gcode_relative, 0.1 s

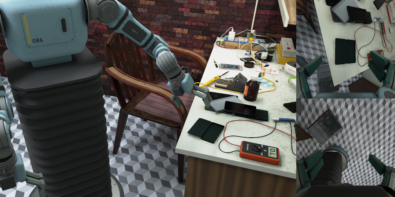R 454 -212 820, 0 0 -100, 0 -100 0, 120. L 294 473 852, 13 51 -85, 78 48 40, 120. Camera 1095 -143 1476, -76 39 -51, 45 89 1

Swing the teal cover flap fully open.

M2
